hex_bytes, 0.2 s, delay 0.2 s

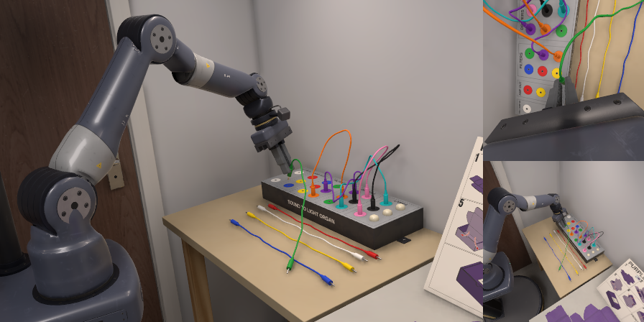R 73 427 1262, 34 93 -14, -57 9 -82, 9. Base. Camera 554, -3 30 95, 99 11 0

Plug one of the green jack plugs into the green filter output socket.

9376B48F780598C76CFFA800800800
